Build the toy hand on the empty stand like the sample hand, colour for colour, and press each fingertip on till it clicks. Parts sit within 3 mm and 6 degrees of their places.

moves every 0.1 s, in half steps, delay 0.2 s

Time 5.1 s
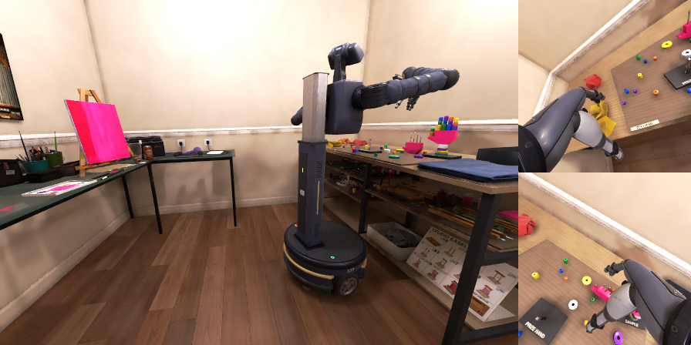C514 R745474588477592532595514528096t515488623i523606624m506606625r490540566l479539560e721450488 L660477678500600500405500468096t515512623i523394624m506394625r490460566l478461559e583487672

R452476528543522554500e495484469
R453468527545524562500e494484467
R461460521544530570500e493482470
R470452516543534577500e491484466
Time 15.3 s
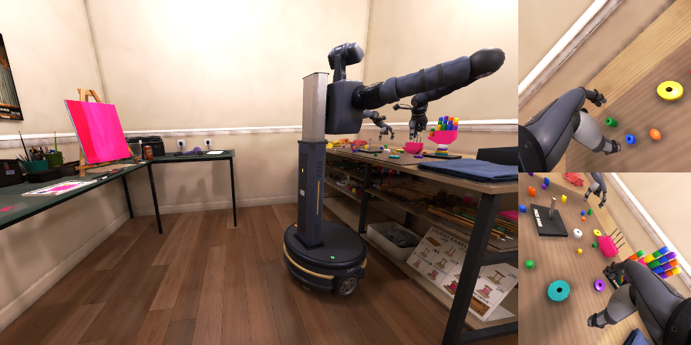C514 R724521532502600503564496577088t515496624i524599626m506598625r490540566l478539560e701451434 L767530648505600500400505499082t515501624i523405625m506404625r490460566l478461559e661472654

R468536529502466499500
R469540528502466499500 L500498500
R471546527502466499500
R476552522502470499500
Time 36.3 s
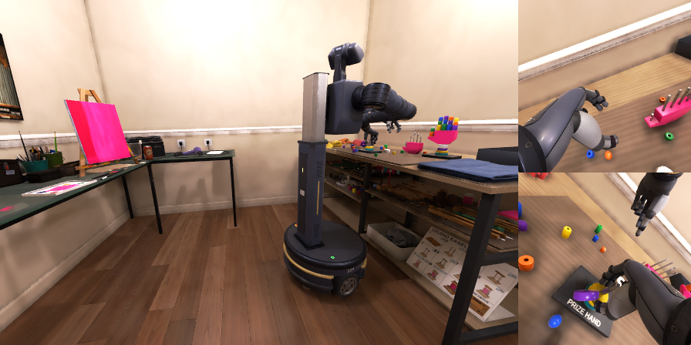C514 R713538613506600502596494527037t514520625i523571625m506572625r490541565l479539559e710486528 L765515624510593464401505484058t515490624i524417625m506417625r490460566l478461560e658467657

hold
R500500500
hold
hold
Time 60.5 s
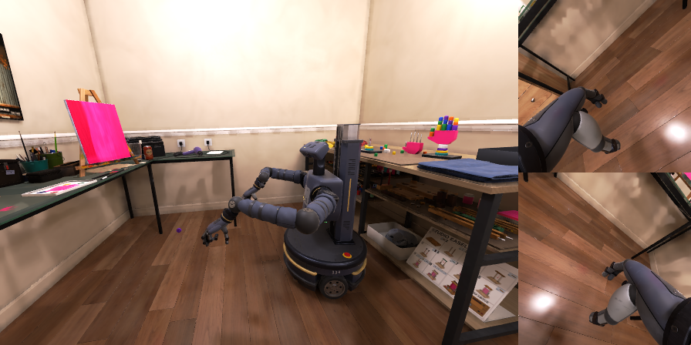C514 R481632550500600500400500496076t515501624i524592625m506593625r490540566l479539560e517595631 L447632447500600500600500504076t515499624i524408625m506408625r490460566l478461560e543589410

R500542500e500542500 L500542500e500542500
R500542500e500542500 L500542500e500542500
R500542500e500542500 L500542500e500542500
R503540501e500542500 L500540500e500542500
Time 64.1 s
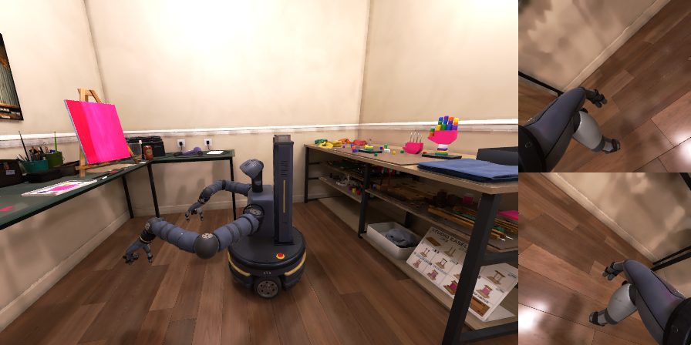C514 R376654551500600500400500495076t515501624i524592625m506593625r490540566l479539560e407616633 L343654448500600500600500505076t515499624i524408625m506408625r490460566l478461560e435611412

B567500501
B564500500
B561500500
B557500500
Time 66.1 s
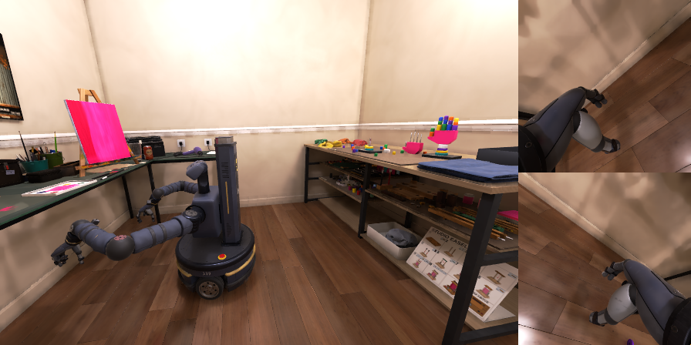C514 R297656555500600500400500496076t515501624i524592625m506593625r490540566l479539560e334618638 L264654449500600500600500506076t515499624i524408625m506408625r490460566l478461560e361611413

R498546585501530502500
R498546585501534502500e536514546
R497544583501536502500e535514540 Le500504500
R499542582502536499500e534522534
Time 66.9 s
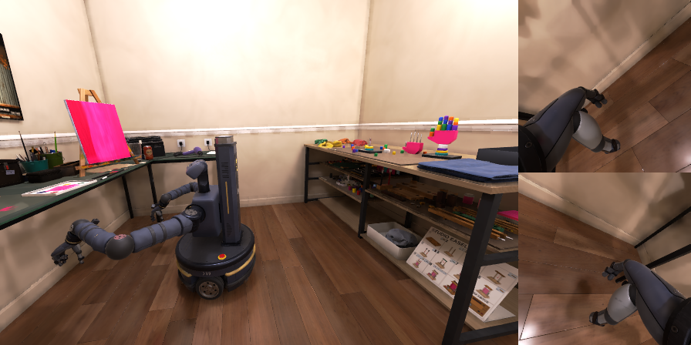C514 R295675591499600501408499540076t515501624i524592625m506593625r490540566l479539560e350628658 L264654449500600500600500505076t515499624i524408625m506408625r490460566l478461560e361610413

R498544581501534502500
R499544582501534502500
R499546582503536501500
R498546581502536499500
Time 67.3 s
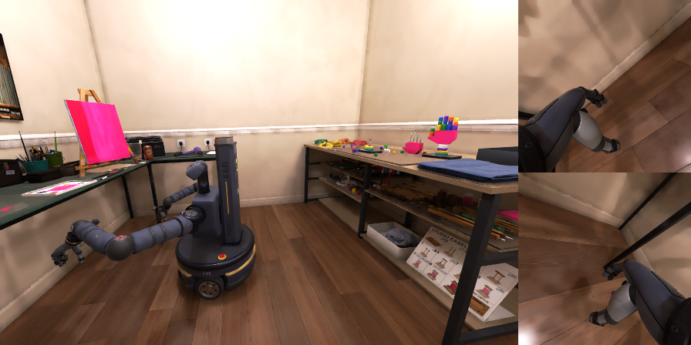C514 R295685610498600502422498563076t515501624i524592625m506593625r490540566l479539560e358631663 L264654449500600500600500505076t515499624i524408625m506408625r490460566l478461560e361611413

R498546581501534502500e523508513
R499546582501534502500e519506510
R498548581501534502500e515508508
R498548581501534502500
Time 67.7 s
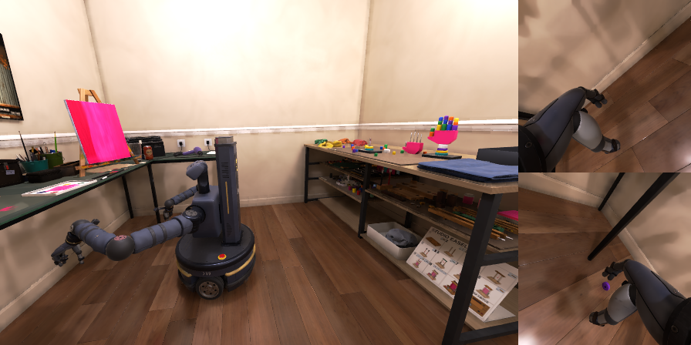C514 R294696628499600503442497581076t515501624i524592625m506593625r490540566l479539560e363633666 L264654449500600500600500505076t515499624i524408625m506408625r490460566l478461560e361611413

R497548579501534502500
R497550579503534501500
R498554576503534501500
R497560572501534502500
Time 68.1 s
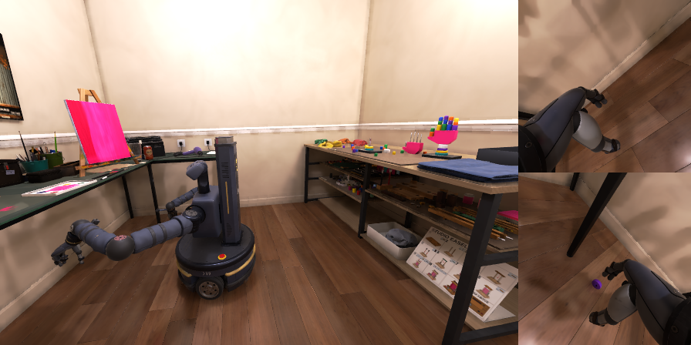C514 R293707646499600504465496594076t515501624i524592625m506593625r490540566l479539560e365637667 L264654449500600500600500505076t515499624i524408625m506408625r490460566l478461560e361611413

R498570564500528500500
R499576553500520500500
R499566532501512502500e485520485
R499550512
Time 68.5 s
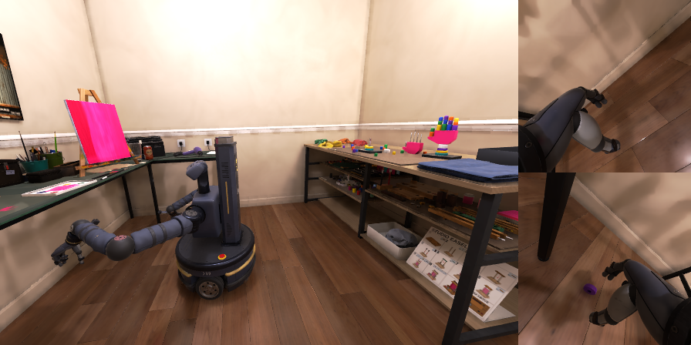C514 R293721662500600505488496599076t515501624i524592625m506593625r490540566l479539560e363643664 L264654449500600500600500505076t515499624i524408625m506408625r490460566l478461560e361611413

R499526503
hold
hold
hold
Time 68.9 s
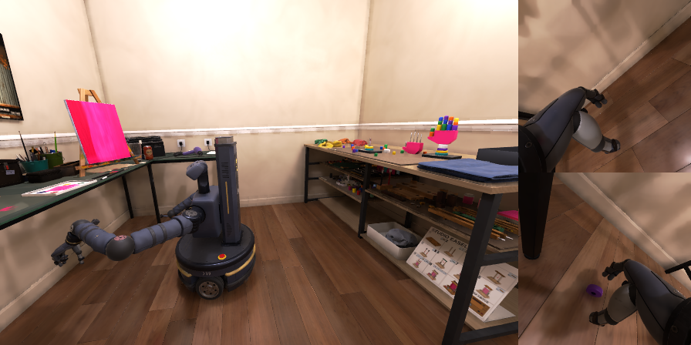C514 R293731665499600505491495600076t515501624i524592625m506593625r490540566l479539560e361645662 L264654449500600500600500505076t515499624i524408625m506408625r490460566l478461560e361611413

R500500500
hold
R500502500
R504514498502498499500
R507528496502496499500
R506536494500496500500
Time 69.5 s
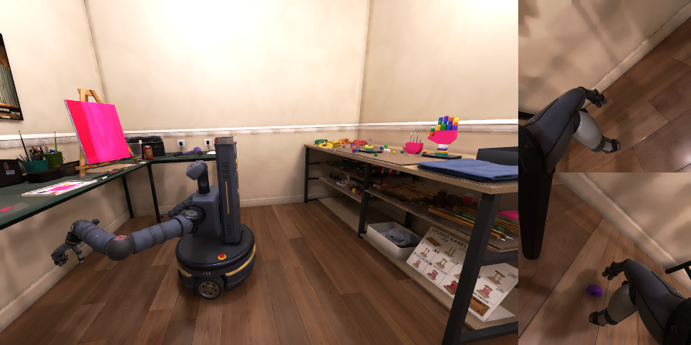C514 R293732665500600506491494599076t515501624i524592625m506593625r490540566l479539560e361646662 L264654449500600500600500505076t515499624i524408625m506408625r490460566l478461560e361611413

R502536495
R502526495
R502514490
R501506486
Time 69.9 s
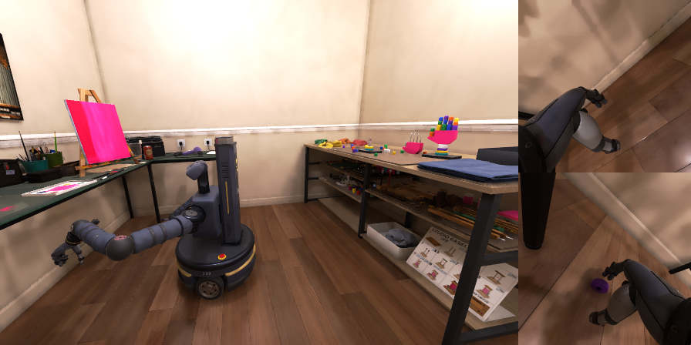C514 R294739663500600505489495599076t515501624i524592625m506593625r490540566l479539560e361649660 L264654449500600500600500505076t515499624i524408625m506408625r490460566l478461560e361611413

R500502484
R500500484
R500500484
R501498486
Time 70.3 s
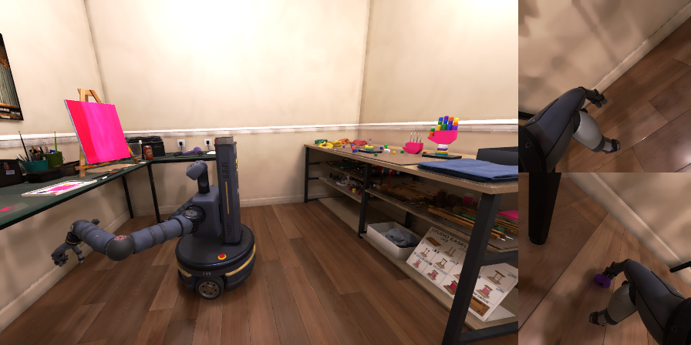C514 R294740660499600506489494599076t515501624i524592625m506593625r490540566l479539560e360650659 L264654449500600500600500505076t515499624i524408625m506408625r490460566l478461560e361611413

R501498488
R500496500
R498492510
R499492519
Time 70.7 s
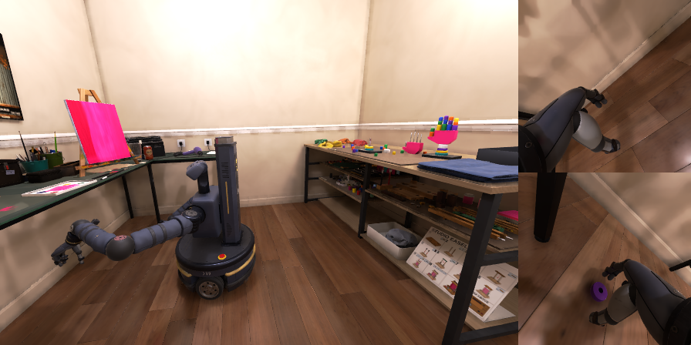C514 R294740658500600506489494599076t515501624i524592625m506593625r490540566l479539560e360650659 L264654449500600500600500505076t515499624i524408625m506408625r490460566l478461560e361611413

R500494521
R499498514
hold
R500500500
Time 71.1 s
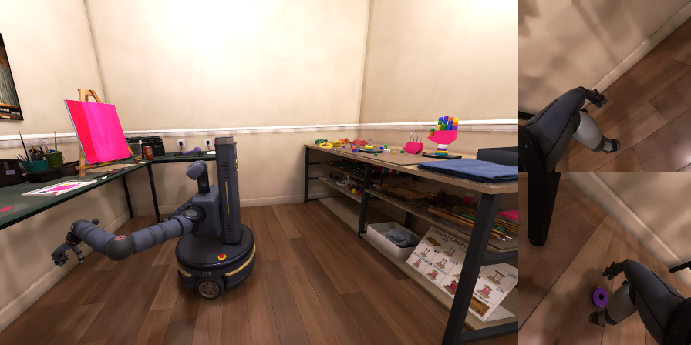C514 R294738662499600505489495599076t515501624i524592625m506593625r490540566l479539560e361649660 L264654449500600500600500505076t515499624i524408625m506408625r490460566l478461560e361611413

hold
hold
R508504502
R516508505
R519510506
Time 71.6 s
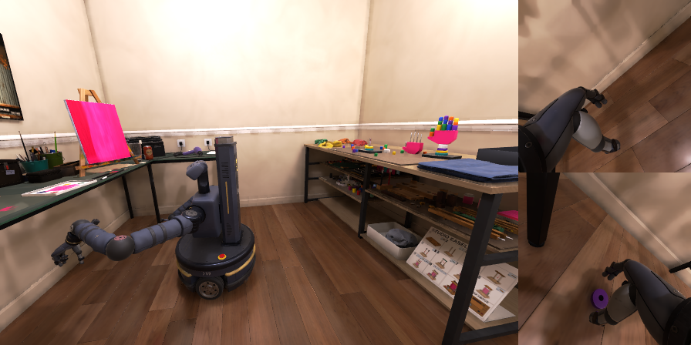C514 R295739662499600506489494599076t515501624i524592625m506593625r490540566l479539560e361649660 L264654449500600500600500505076t515499624i524408625m506408625r490460566l478461560e361611413

R518510504
R513506502
hold
hold
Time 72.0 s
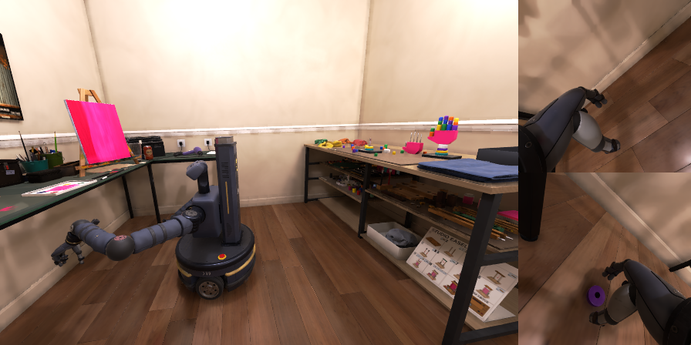C514 R298741663499600506489494599076t515501624i524592625m506593625r490540566l479539560e363650662 L264654449500600500600500505076t515499624i524408625m506408625r490460566l478461560e361611413

hold
hold
hold
R497500499
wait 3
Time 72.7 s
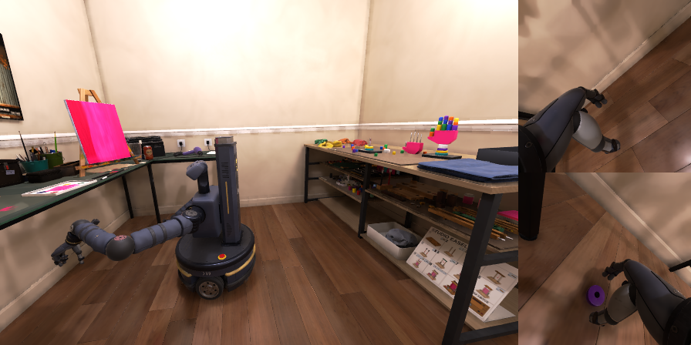C514 R298741663500600506489494599076t515501624i524592625m506593625r490540566l479539560e363650661 L264654449500600500600500505076t515499624i524408625m506408625r490460566l478461560e361611413

R500514500t500508500i500492500m500492500
R500530500500498500500t500512500i500488500m500488500e490508490
R502530499t500512500i500488500m500488500
R500518500t500511500i500488500m500488500
R500510500t500510500i500495500m500493500
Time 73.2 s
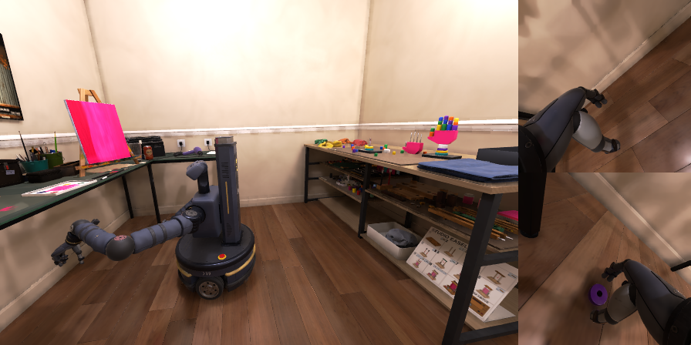C514 R298745663500600506488494599059t515510624i524583625m506584625r490540566l479539560e362651660 L264654449500600500600500505076t515499624i524408625m506408625r490460566l478461560e361611413

Ri500495500m500495500
Rt501501500i500498500m500499500
Rt502508499i500494499m500495499r500500498l500500499
R503502505t502517497i499490498m500491497r500500497l501500497 L498500501
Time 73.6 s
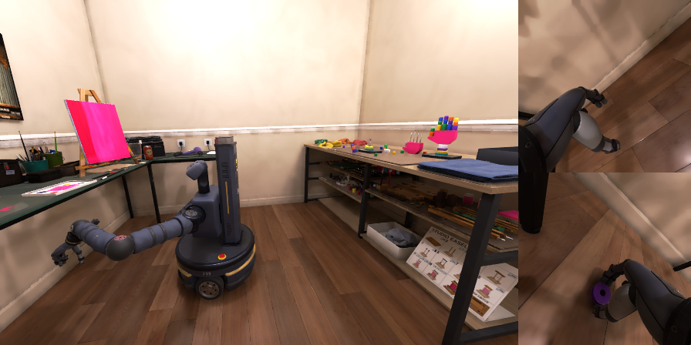C514 R298746662499600505488495599045t513515625i523575626m506575625r490540566l479539560e361652659 L264654449500600500600500505076t515499624i524408625m506408625r490460566l478461560e361611413

R504498503t503524496i499488498m500489497
R503480501i499490498r500500497l501501497
R500460500t502522495i499488497m500489497r499500497l501501497
R497446499i499488497
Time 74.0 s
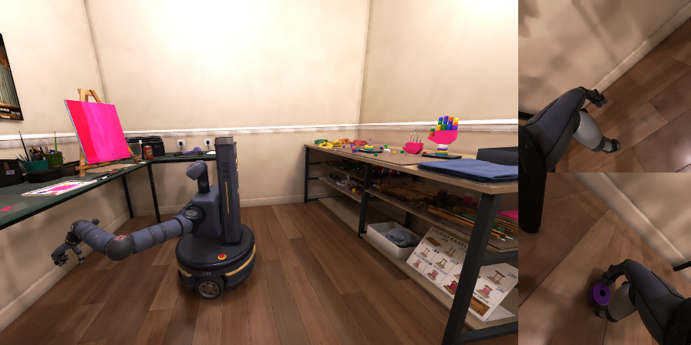C514 R298746663500600505488495599039t514517624i524571625m506572625r491540563l479539557e362651660 L264654449500600500600500505076t515499624i524408625m506408625r490460566l478461560e360611413

R497442499t501514497i499492498m499492498r500500497l500500498 L502500499
R500444500i499493499l500500498
R500454500r500501497l500500498
R500474500t501516498l500501498
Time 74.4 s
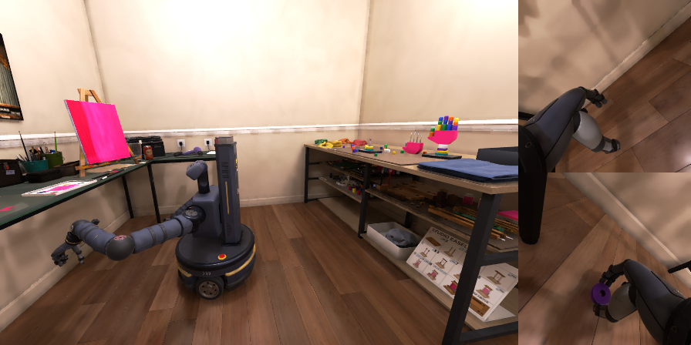C514 R298734663499600506488494599040t514517624i524571625m506571625r490540560l479540554e365645664 L264654449500600500600500505076t515499624i524408625m506408625r490460566l478461560e361611413

hold
Ri499492498m500493498r500501498l500501499
hold
R500498496
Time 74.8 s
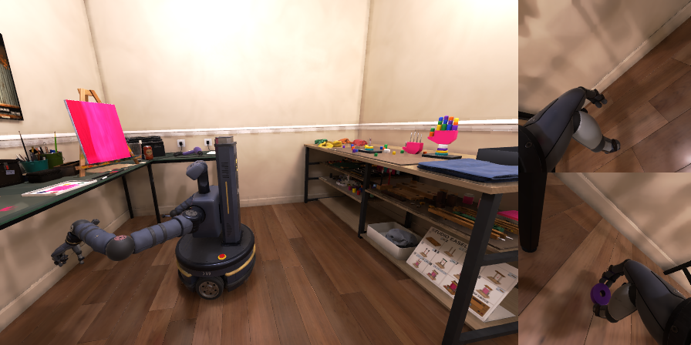C514 R298729663499600506488494599040t514517624i524571625m506572625r490541558l479541552e366644665 L264654449500600500600500505076t515499624i524408625m506408625r490460566l478461560e361611413

R500486479t501515498i499493499r499501499l500501499
R498470458498496501500e493488499
R497456436499484498500e491482500
R499446421499474498500e495482503
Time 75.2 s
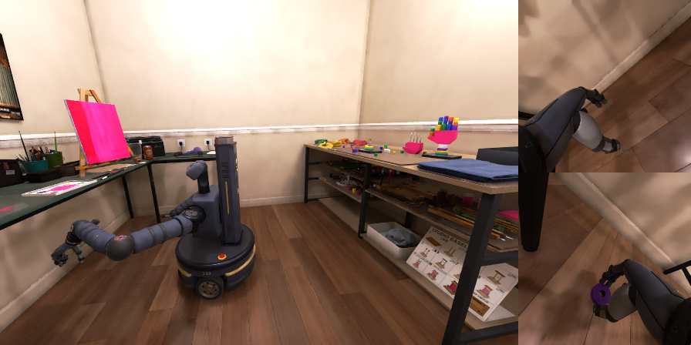C514 R298727660499600505488495599040t514517625i524571625m506572625r490542556l478542551e365643665 L264654449500600500600500505076t515499624i524408625m506408625r490460566l478461560e361611413

R499444417499468498500t500514498m500494499e497484504
R498444420499466498500t500515497e494484501
R498446420499464498500m500493498e490484498
R498446420497464499500t501512498i500494499m500494498r500501500e489486497
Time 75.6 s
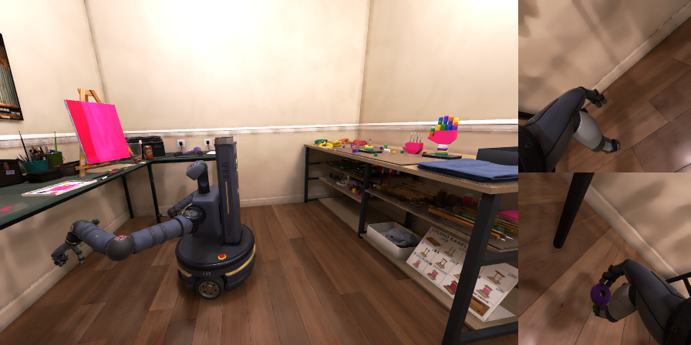C514 R298715642499600505468495595040t514517625i524571625m506572625r490543556l478542551e363639665 L264654449500600500600500505076t515499624i524408625m506408625r490460566l478461560e361611413

R498446420497464499500t501511498e486486494
R498446420499464498500e479484491
R498446420499464498500t501513498
R499446421497464499500
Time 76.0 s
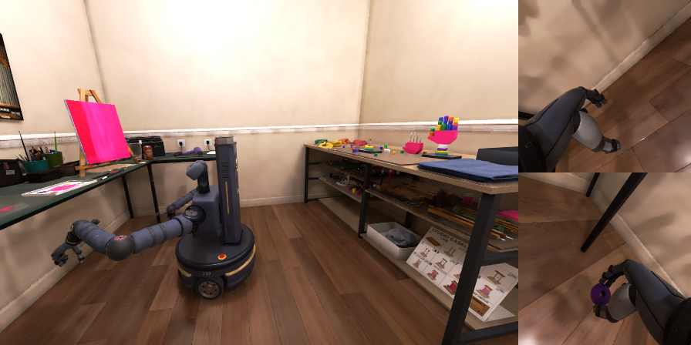C514 R297703624499600503443496582040t513516624i524571626m506572625r490543556l478542551e360636664 L264654449500600500600500505076t515499624i524408625m506408625r490460566l478461560e361611413

R498446420497464499500t502515498i499493498m500493498
R498444420499464498500
R498444420499464498500e464476476
R498444420497464499500t502516498
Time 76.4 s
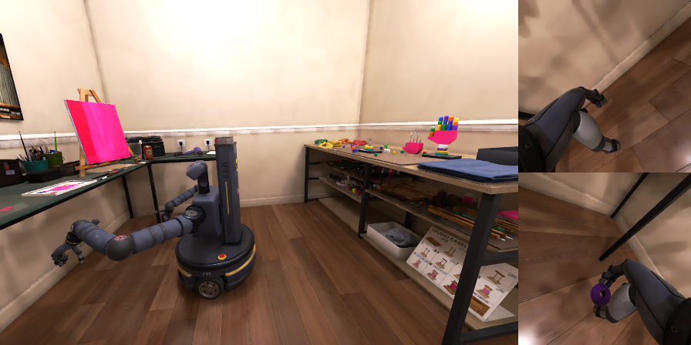C514 R297691606499600502422498563040t513516624i524570625m506572625r490543556l478542551e354633660 L264654449500600500600500505076t515499624i524408625m506408625r490460566l478461560e361611413

R498446420497464499500
R498446420499464498500
R498446420500464500500
R499444421498466501500e467470468
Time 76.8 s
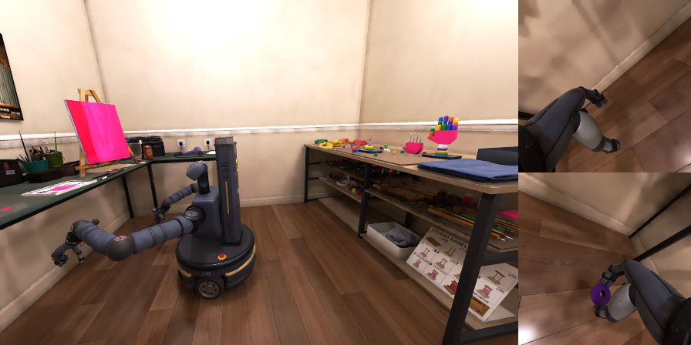C514 R297678588499600501408499539040t514517624i524571625m507572625r490543556l478542551e346628654 L264654449500600500600500505076t515499624i524408625m506408625r490460566l478461560e361611413

R499444421497466499500
R498444420499464498500
R497444418499468498500t502514498
R497444418497472499500
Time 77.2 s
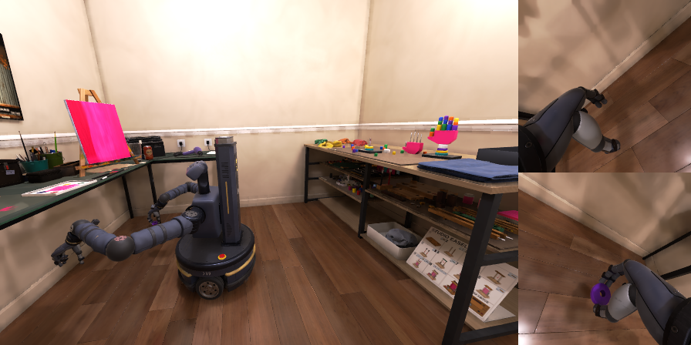C514 R297666570499600501401499513040t514517624i524571625m507572625r490543556l478542551e338622645 L264654449500600500600500505076t515499624i524408625m506408625r490460566l478461560e361612413

R498454433497482499500m500494498
R500468453498492501500e480474463
R500482475e490484481
hold
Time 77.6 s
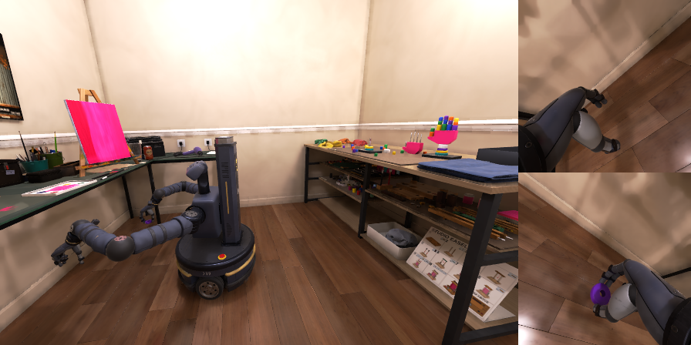C514 R296655554500600500400500495040t514517624i524571625m507572625r490543556l478542551e332616635 L264654449500600500600500505076t515499624i524408625m506408625r490460566l478461560e361611413

hold
hold
L498498501
B497500501
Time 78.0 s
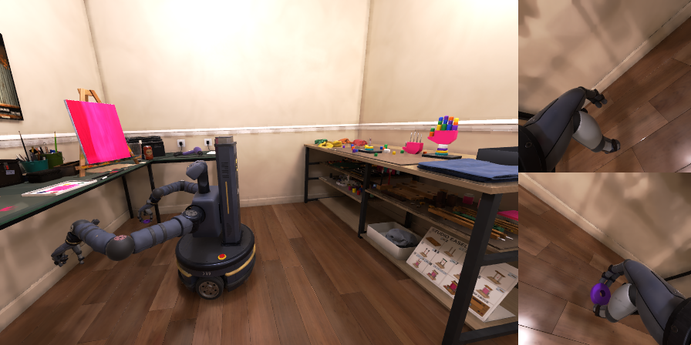C514 R296654552500600499400500495040t514517624i524571625m507572625r490543556l478542551e332616634 L264654449500600500600500505076t515499624i524408625m506408625r490460566l478461560e361611413

B492500501
B485500501
B479500500
B473500500
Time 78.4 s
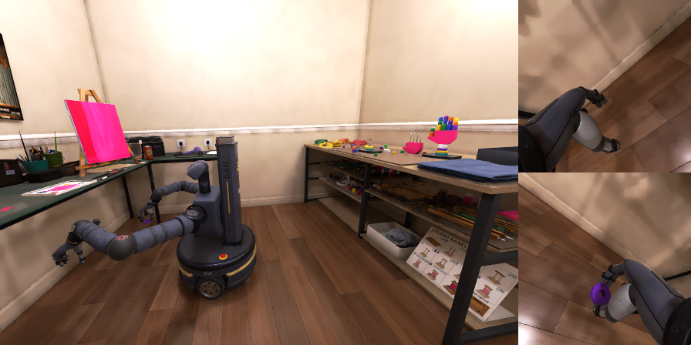C514 R300654552500600499400500494040t514517624i524571625m507572625r490543556l478542551e335616634 L268654449500600500600500506076t515499624i524408625m506408625r490460566l478461560e364611413

B468500500
B462500501
B457500501
B453500501
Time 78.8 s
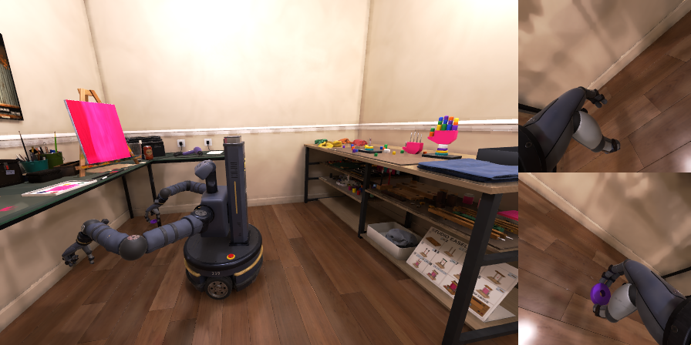C514 R314654552500600499400500494040t514517624i524571625m507572625r490543556l478542551e349616634 L282654448500600500600500506076t515499624i524408625m506408625r490460566l478461560e378611413

B448500501
R500500500 B444500501
B440500501
B437500502
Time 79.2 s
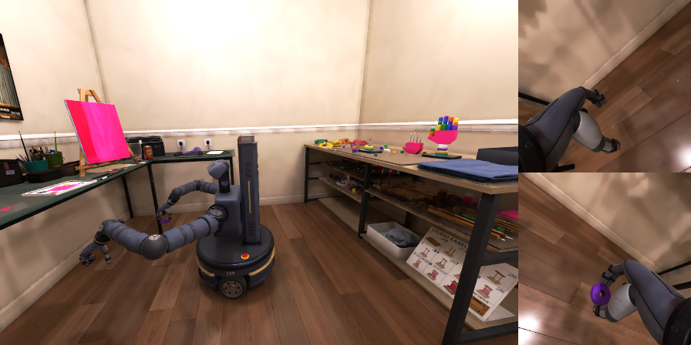C514 R337654551500600499400500494040t514517624i524571625m507572625r490543556l478542551e371616633 L305654448500600500600500506076t515499624i524408625m506408625r490460566l478461560e402611412

B435500502
B433500502
B430500501
B429500501
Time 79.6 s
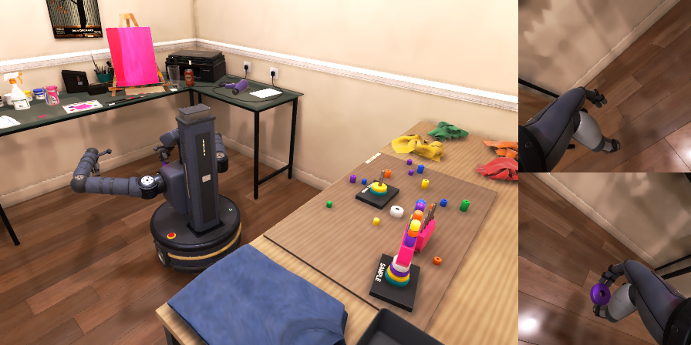C531 R345766723499600500433500574040t514517624i524571625m507572625r490543556l478542551e431728747 L244766683500600500567500426076t515499624i524408625m506408625r490460566l478461560e277723586

B428500502
B428500502
B429500502
B430500501
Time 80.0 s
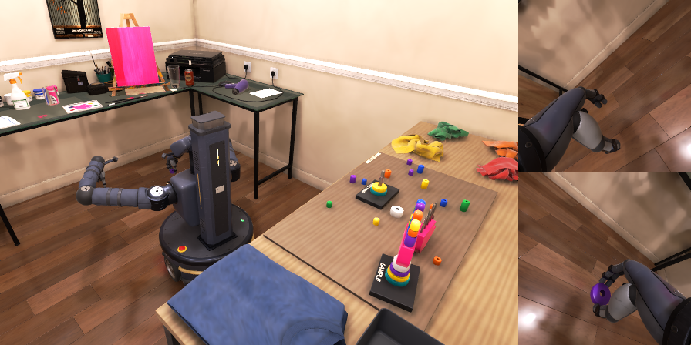C531 R364766698499600500433500574040t514517624i524571625m507572625r490543556l478542551e450728722 L264766657500600500567500426076t515499624i524408625m506408625r490460566l478461560e297723560

B431500501
B433500502
B435500502
B438500501
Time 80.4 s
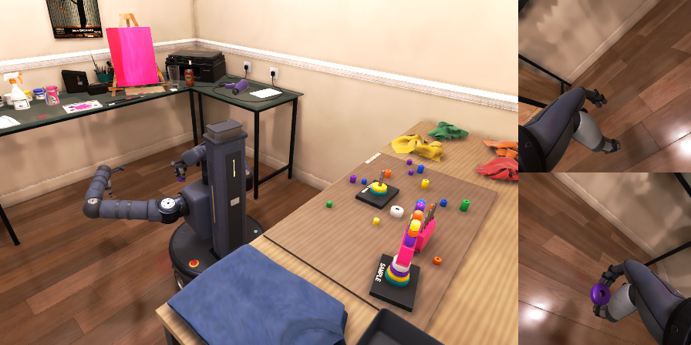C531 R383766673499600500432500574040t514517624i524571625m507572625r490543556l478542551e469728698 L283766632500600500568500426076t515499624i524408625m506408625r490460566l478461560e316723535

B441500501
B445500501
B449500501
B454500501
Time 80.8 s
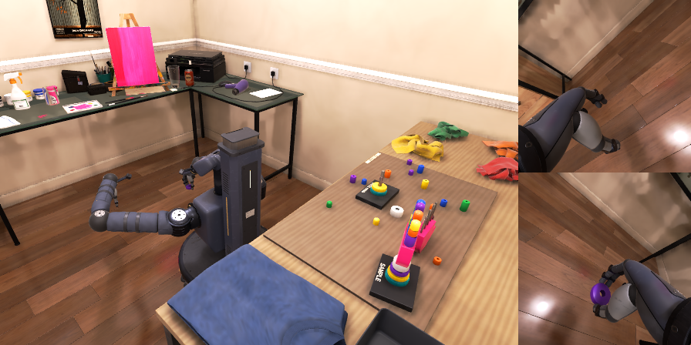C531 R399766652499600500432500574040t514517624i524571625m507572625r490543556l478542551e485728677 L299766611500600500568500427076t515499624i524408625m506408625r490460566l478461560e333723514

B459500501
B464500501
B469500501
B475500501
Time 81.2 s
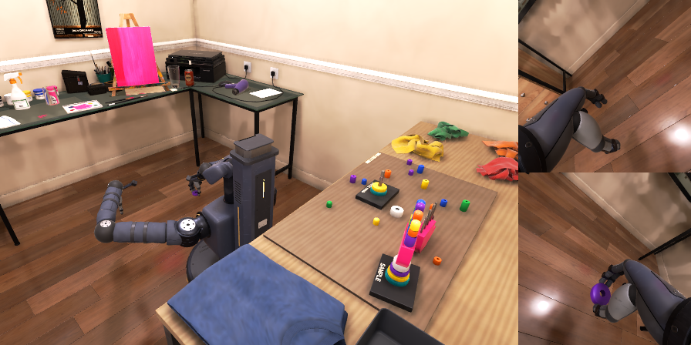C531 R411766637499600500432500573040t514517624i524571625m507572625r490543556l478542551e496728663 L311766596500600500568500427076t515499624i524408625m506408625r490460566l478461560e345723499

B481500500
B487500500
B493500500
hold
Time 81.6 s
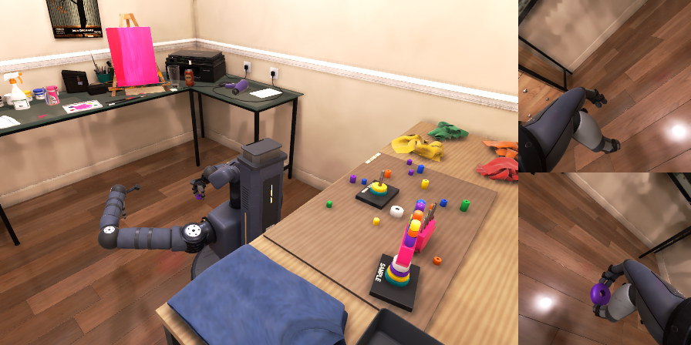C531 R416766630499600500432500573040t514517624i524571625m507572625r490543556l478542551e501728656 L316766589500600500568500427076t515499624i524408625m506408625r490460566l478461560e351723492

hold
hold
hold
R500498500 L500498500
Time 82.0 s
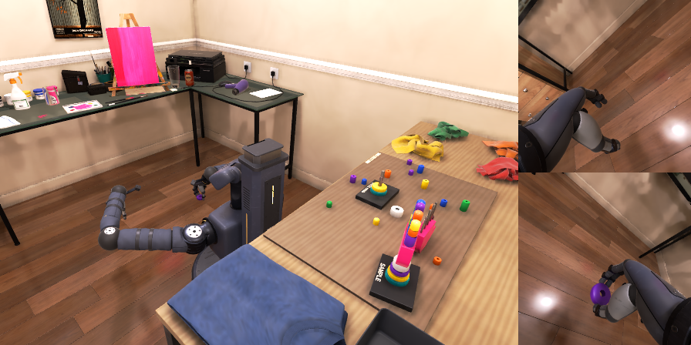C531 R416766630499600500432500573040t514517624i524571625m507572625r490543556l478542551e502728655 L317766588500600500568500427076t515499624i524408625m506408625r490460566l478461560e351723491

R500494500 L500494500
R500488500e500488500 L500488500e500488500
R500482500e500480500 L500480500e500478500
R500476500e500474500 L500474500e500472500
R500470500e500470500 L500472500e500470500
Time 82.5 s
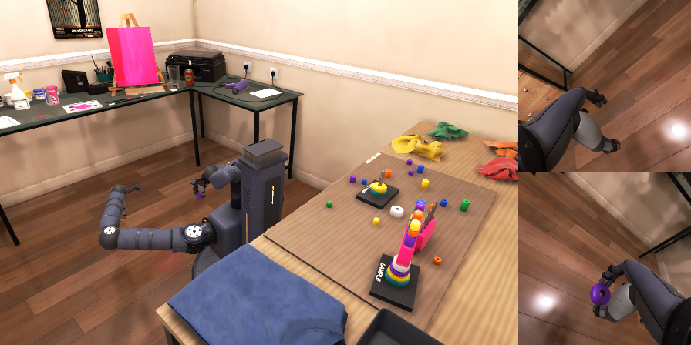C531 R416764630499600500432500573040t514517624i524571625m507572625r490543556l478542551e502726655 L317764588500600500568500427076t515499624i524408625m506408625r490460566l478461560e351720492

R500462500e500464500 L500464500e500466500
R500458500e500460500 L500458500e500462500
R500452500e500458500 L502452500e500458500
R500452500e500456500 L502452500e500458500
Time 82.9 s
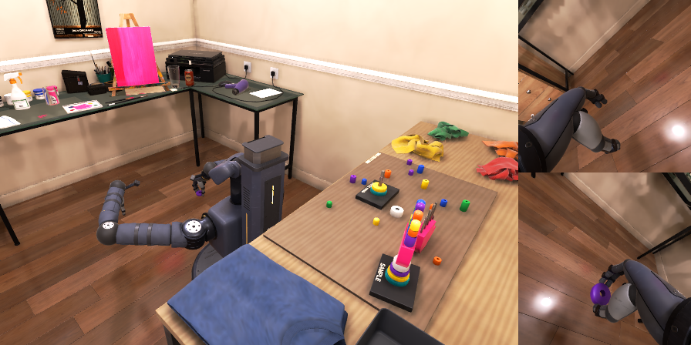C531 R416756630499600500432500573040t514517624i524571625m507572625r490543556l478542551e502718655 L316757588500600500568500427076t515499624i524408625m506408625r490460566l478461560e351713492

R502458500e500458500 L500456500e500458500
R500456500e500456500 L500456500e500456500
R500456500e500456500 L500458500e500456500
R500456498e500456500 L500456500e500458500
